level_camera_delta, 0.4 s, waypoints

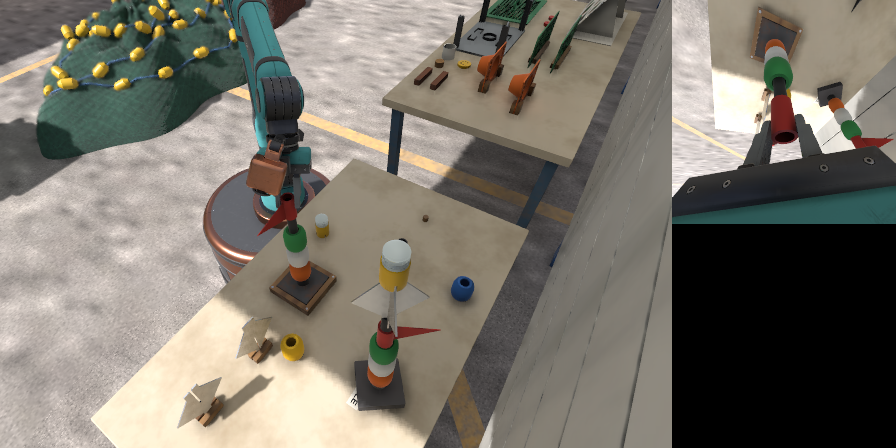R -130 623 613, -1 92 -40, 100 0 -2, 31. Camera 981, -3 75 66, 100 4 0

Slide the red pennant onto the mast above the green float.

R500551500500500500496
